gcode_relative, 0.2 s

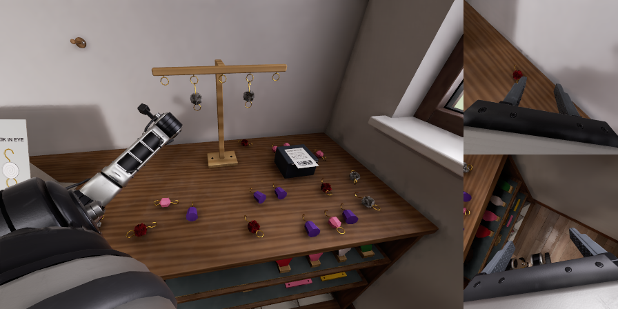R 376 -240 931, 34 0 -94, -1 -100 0, 110. L 381 675 906, 19 83 -53, 98 -12 16, 56. Base. Head 41 35. Camera 106 58 1247, 61 54 -57, 66 -75 0

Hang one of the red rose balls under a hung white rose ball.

T2 G91 G1 X-19.0 Y30.4 Z-21.7 A-13.3 B-0.2 C10.7 S56.2
